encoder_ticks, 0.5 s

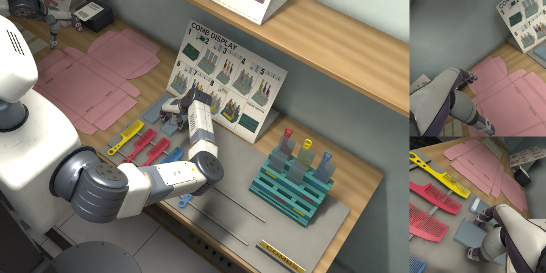R joints 51 14 -68 60 84 -57 -59, 565 16 30, 0 0 -100, 1 100 0, 48, tips 15 13 125, 23 76 126, 7 76 125, -10 40 66, -21 39 59. L joints 84 91 -85 124 67 -59 40, 468 391 294, 0 0 -100, -100 0 0, 96, tips 15 12 123, 21 -106 124, 4 -106 125, -13 -107 122, -28 -104 102. Torso joints 795. Camera -146 -618 1272, 48 33 -81, 61 -79 4
2630,2204,1277,2731,3002,1395,1372,48,15,13,125,23,76,126,7,76,125,-10,40,66,-21,39,59,3001,3081,1081,3460,2806,1379,2503,96,15,12,123,21,-106,124,4,-106,125,-13,-107,122,-28,-104,102,795

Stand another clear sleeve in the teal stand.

2568,2315,1334,2913,2987,1483,1545,32,16,27,123,23,69,124,6,67,123,-10,40,60,-20,40,55,3001,3081,1082,3462,2806,1377,2504,96,15,12,123,21,-106,124,4,-106,125,-13,-107,122,-28,-104,102,795
